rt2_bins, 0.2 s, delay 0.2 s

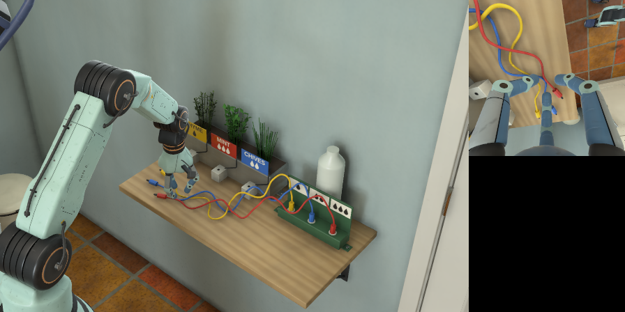R 435 290 64, 2 0 -100, -90 44 -2, 31, tips 0 -23 147, 20 12 147, -21 12 147. Base. Camera -115 -1028 1290, 38 69 -62, 87 -49 0

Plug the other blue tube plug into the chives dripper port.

0 123 145 128 127 126 172 200 128 128 128 128 128 128 128 128 128 128 128 128
